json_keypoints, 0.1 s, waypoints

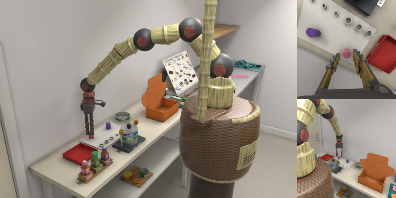R 594 409 63, 0 0 -100, -75 66 0, 46. Base. Camera -751 1131 913, 69 -60 -40, -65 -76 1
{"arm": {"points": [594.0, 408.1, 183.3, 618.9, 386.9, 63.2, 569.4, 430.5, 63.4]}, "base": [0.0, 0.0, 0.000]}

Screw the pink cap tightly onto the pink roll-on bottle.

{"arm": {"points": [593.7, 409.3, 170.1, 619.0, 388.1, 50.1, 570.0, 432.2, 50.1]}, "base": [0.0, 0.2, 0.000]}
